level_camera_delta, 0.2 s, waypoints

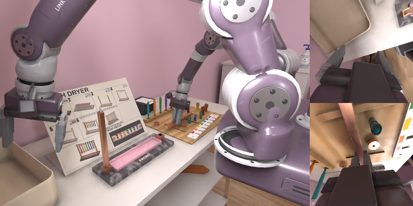R 107 452 941, -20 95 -23, 74 0 -67, 15. L -276 237 391, -25 97 3, 95 24 18, 94. Base. Camera 486, 0 35 94, 100 1 0

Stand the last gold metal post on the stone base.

R497471493507493499485 L500500500 B500500500
